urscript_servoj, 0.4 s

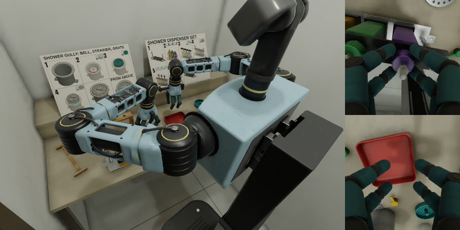R joints 78 34 -90 92 80 -84 78, 494 -123 131, 0 0 -100, 94 -33 0, 31, tips 18 -24 131, 19 24 131, -19 24 131, -19 -24 131. L joints 79 40 -90 114 79 -87 165, 404 103 151, 0 0 -100, 0 -100 0, 17, tips 19 17 131, 19 -17 131, -19 -17 131, -19 17 131. Torso joints 798. Base. Camera -116 428 778, 55 -50 -66, -63 -77 6
servoj([1.3695, 0.5906, -1.5654, 1.6000, 1.3993, -1.4707, 1.3572]) # right
rq_move(184) # right
set_thumb([0.018, -0.024, 0.131]) # right
set_index([0.019, 0.024, 0.131]) # right
set_middle([-0.019, 0.024, 0.131]) # right
set_ring([-0.019, -0.024, 0.131]) # right
servoj([1.3824, 0.6932, -1.5725, 1.9975, 1.3858, -1.5165, 2.8782]) # left
rq_move(216) # left
set_thumb([0.019, 0.017, 0.131]) # left
set_index([0.019, -0.017, 0.131]) # left
set_middle([-0.019, -0.017, 0.131]) # left
set_ring([-0.019, 0.017, 0.131]) # left
set_torso([0.798])
set_base([0.000, 0.000, 0.0000])

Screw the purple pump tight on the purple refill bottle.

set_middle([-0.019, 0.023, 0.131]) # right
servoj([1.3827, 0.6930, -1.5727, 1.9973, 1.3860, -1.5165, 2.8769]) # left
rq_move(243) # left
set_thumb([0.019, 0.011, 0.130]) # left
set_index([0.019, -0.012, 0.130]) # left
set_middle([-0.019, -0.012, 0.130]) # left
set_ring([-0.019, 0.011, 0.130]) # left
